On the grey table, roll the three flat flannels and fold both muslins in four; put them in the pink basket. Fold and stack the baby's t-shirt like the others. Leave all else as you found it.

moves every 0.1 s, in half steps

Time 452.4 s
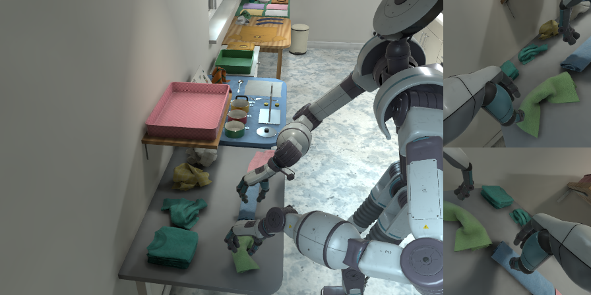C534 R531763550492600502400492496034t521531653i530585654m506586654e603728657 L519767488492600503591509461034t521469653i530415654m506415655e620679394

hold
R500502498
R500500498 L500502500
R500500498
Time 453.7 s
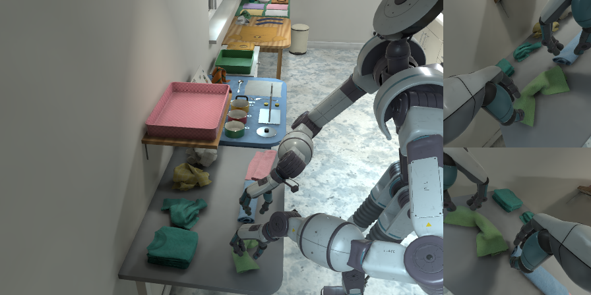C534 R533766533494600501400494495031t521532653i530584655m506584654e600732643 L524770486495600502589506455031t521467653i530416654m506416655e621675392

R510512443500498496500i500499500e489510451 L520510493498506498500
R510512443e487508451 L520512493500506496500
R508512443500498498500e489506451 L518510493500506496500
R510514443e495508450 L520510493500506496500
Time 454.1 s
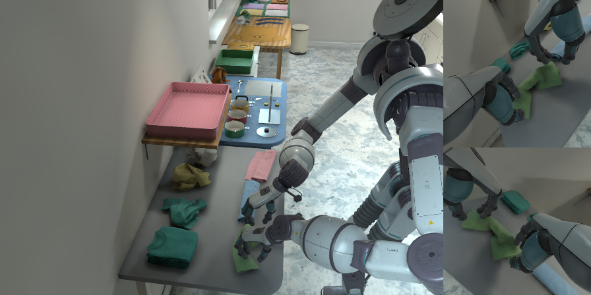C534 R536769522496600501400496494031t521532653i530584655m506584654e598734633 L528772484497600501587503452031t521467653i530416654m506416655e622672391

R510512447500500498500e497508452 L518510493
R508516465500500498500e500506470 L514512495500502498500
R503518486 L506514500
R500520500 L500514502
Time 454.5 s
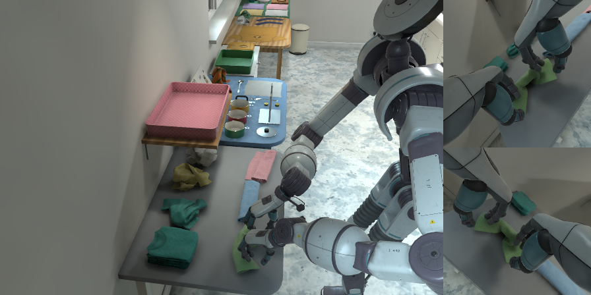C534 R537772514497600502400497494031t521532653i530583655m506584654e598735626 L531774483498600501587502450031t521467653i530416654m506416655e622671391

R500520502 L498516502
R500522502 L500514500
R500520500 L500512498
L500508498
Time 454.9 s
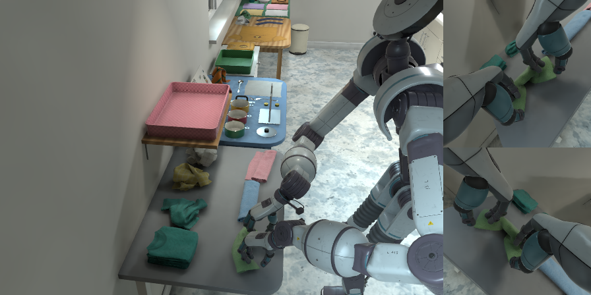C534 R537776515498600501400498494031t521532653i530583655m506584654e599736626 L531777483498600501587502450031t521467653i530416654m506416655e623674391

R500504500
hold
hold
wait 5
R500504500 L500504500
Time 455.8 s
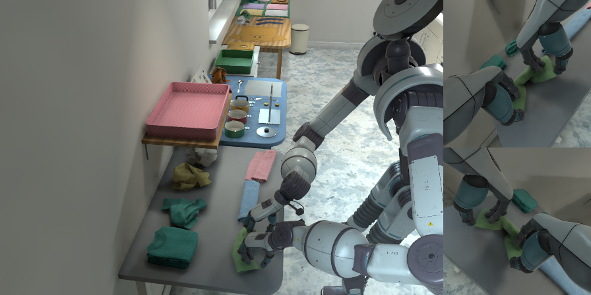C534 R537777515497600501400497494031t521532653i530583655m506584654e600737626 L531778483498600501587502450031t521467653i530416654m506416655e623674391

R500510500 L500508500
R502514500 L500512500
R502514500 L500512500
R502514500 L500512500
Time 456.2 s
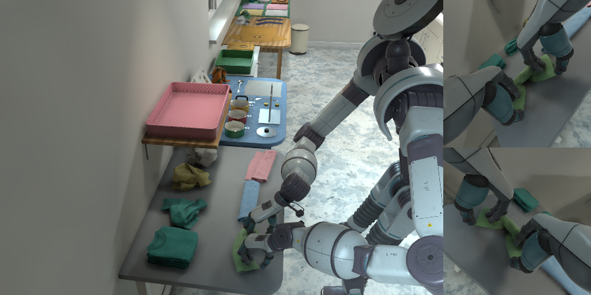C534 R537779514497600501400497494031t521532653i530583655m506584654e600737626 L531780483498600501587502450031t521467653i530416654m506416654e623675392

R500514500 L500512500
R500514500 L500514498
R502514500 L502514498
R502510500 L502512498
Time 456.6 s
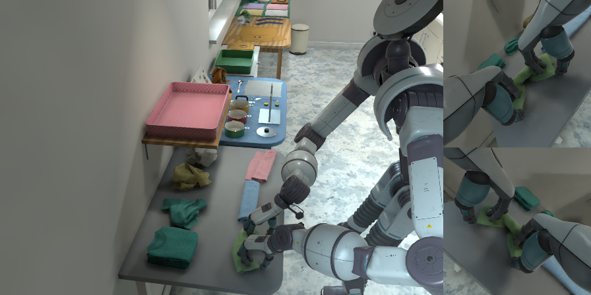C534 R537782515497600501400497494031t521532653i530583655m506584654e601738626 L530781483497600501586503450030t521467653i530417654m506417654e623677392

hold
hold
Rt500503500i500497500m500497500 Lt500497500i500502500m500502501
Rt500505500i500495500m500496500 Lt500496500i500504500m500503501
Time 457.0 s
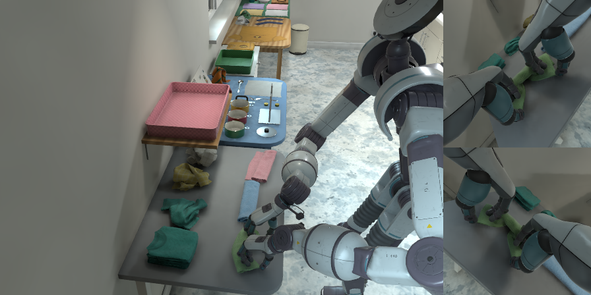C534 R537782515497600501400497494028t521534653i530582655m506583654e602738626 L530781483497600501586504450028t521466653i530418654m506418654e623677392

Ri500495500m500496500 Lt500496500m500499501
Rt500504500i500495500m500496501 Lt500496500i500504500
Rt500504500i500495500m500496501 Lt500496500i500504500m500497501
Rt500504500i500495500m500496500 L504510498t500496500i500504500m500498501
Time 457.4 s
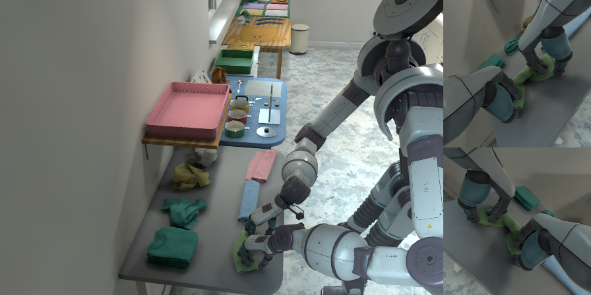C534 R537782515497600501400497494017t522539653i530575655m505578655e602738626 L530781483497600501586503450021t522461653i530422654m506417653e623677392

Rt500504500i500495500m500495500 Lt500496500i500504500
Rt500504500i500495500m500495500 Lt500496500i500505500m500498501
Rt500504500i500494500m500495500 Lt500496500i500505500
Rt500504500i500494500m500495500 Lt500496500i500505500
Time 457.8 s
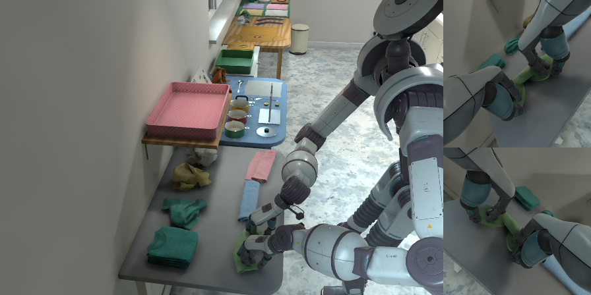C534 R537782515497600501400497494006t522544653i530569655m505572654e602738626 L530781483497600501586503450013t522456653i530427655m506417653e623677392

Rt500504500i500494500m500496501 Lt499496500i500506500m500497502
Rt500505500i500494499m500496500 Lt499496500i500506500
Rt500505500i500494499m500495500 Lt500496500i500507500
Rt500505500m500495500 Lt500496500i500507499
